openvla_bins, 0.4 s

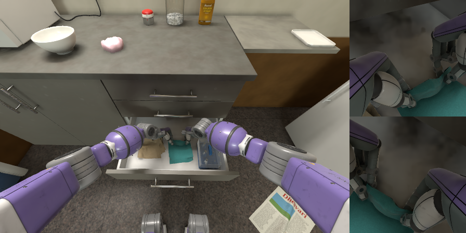R 67 148 751, -17 81 56, -9 -58 81, 0, tips 14 40 123, 17 54 124, 7 45 63, -10 43 55. L -15 150 752, 43 77 47, -22 59 -77, 0, tips 14 -40 126, 17 -53 126, 6 -45 63, -10 -43 56. Base. Head 0 54. Camera 1192, 0 -58 -81

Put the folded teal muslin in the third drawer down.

128 125 130 135 128 128 0 126 114 133 126 142 134 128 127 133 128 127 133 128 125 130 136 128 128 0 127 149 134 124 108 136 128 129 137 128 128 134 128 128 128 128 128
